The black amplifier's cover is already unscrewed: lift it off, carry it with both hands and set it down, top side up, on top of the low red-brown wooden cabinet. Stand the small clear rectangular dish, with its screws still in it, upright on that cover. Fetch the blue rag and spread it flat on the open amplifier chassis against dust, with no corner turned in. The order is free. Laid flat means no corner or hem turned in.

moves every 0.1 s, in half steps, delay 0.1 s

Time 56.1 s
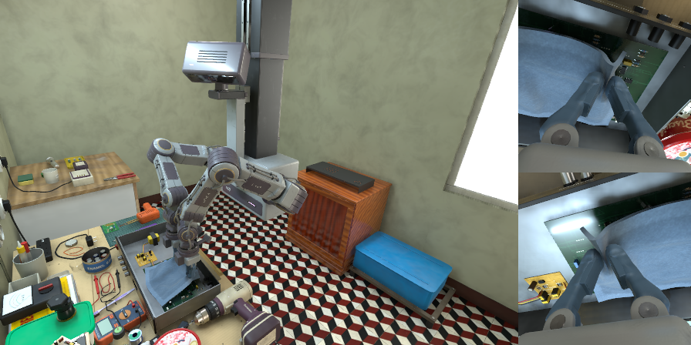C522 R429671453500600500563500422004e409578492 L446671431500600500562500422003e478563423

R500500503500500500506 L502500499500500500506
R498500504500502500513 L505500496500500500514
R495500507 L508500493
R491500511500500500519 L509500489499500498519
R488494513502500499500 L511494488
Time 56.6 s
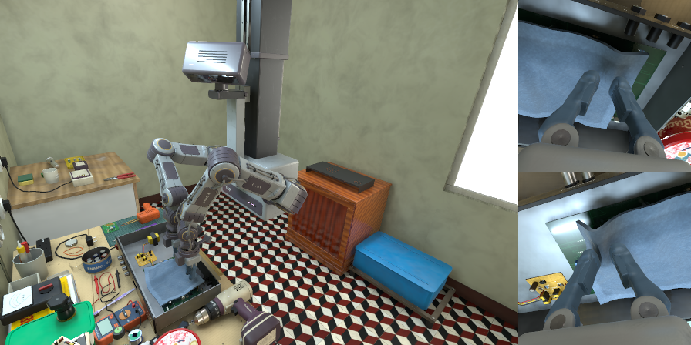C522 R429671454500600500562500422019e408578493 L447671430500600500562500422019e478563422

R488484516502500499508 L512484487499500498508
R492462515 L512464489
R499440517 L516440494
R511414522 L524412506
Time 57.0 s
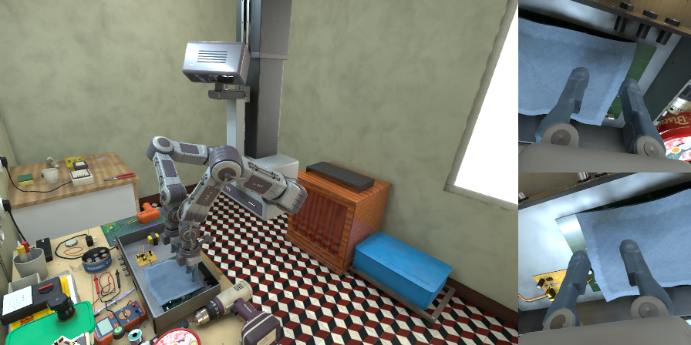C522 R427668456500600500562500422032e407574496 L449668428500600499562500422032e481559422

R522394528 L533394516
R532390533500500500500 L539392524
R537398537 L543400529
R533422532e510454542 L538422525
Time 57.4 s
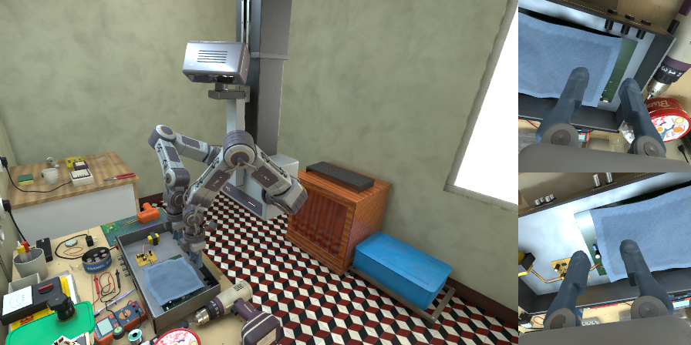C522 R430654460500600500562500422032e408566502 L453654430500600499562500422032e490549423

R525444526e505472530 L528444520502500499500
R515468514e502486517 L518468511
R507484508 L508484506
hold
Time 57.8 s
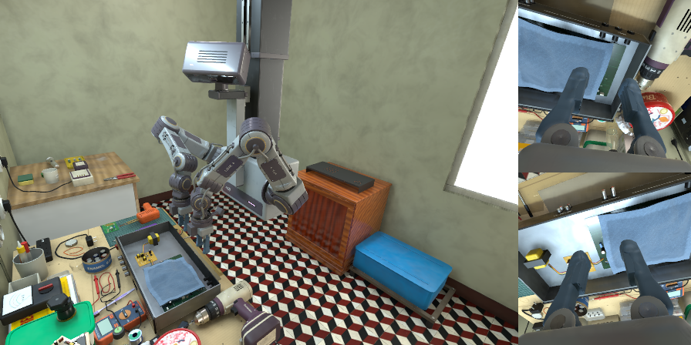C522 R434642464500600500562500422032e409559508 L458643434500600500562500422032e500542425

L501498502
hold
hold
B503498500
B511493499
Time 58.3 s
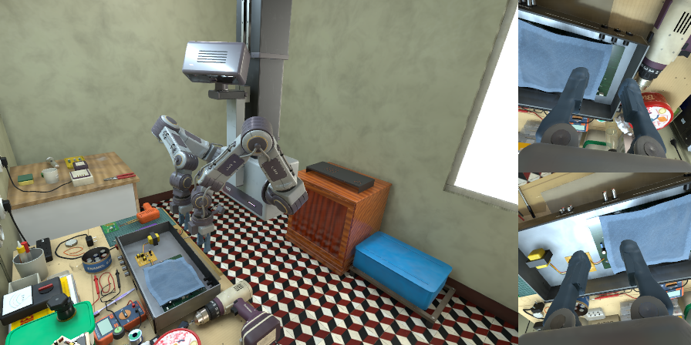C522 R434642465500600500562500422032e409559508 L459642434500600500562500422032e500542425

B524487498
B536480498
B545474497
B551471497
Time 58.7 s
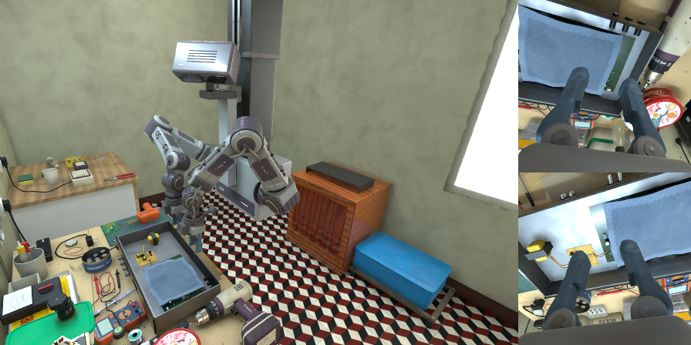C522 R422642462500600500562500421032e394559506 L446642432500600500562500422032e484542423

B555469496
B554470496
B550472497
B543476498
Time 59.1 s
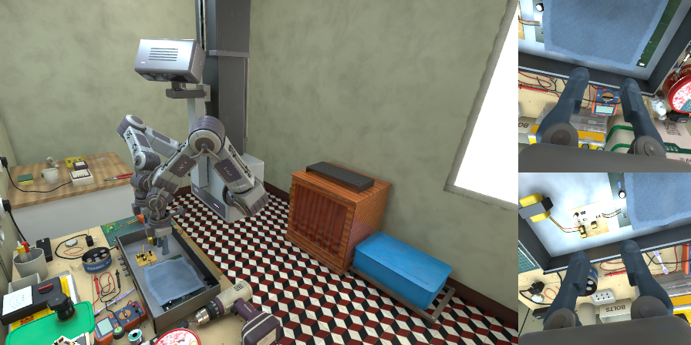C522 R395642459500600500561500421032e369559503 L419642428500600500561500421032e458542418

B533481498
B521488498
B509495499
hold
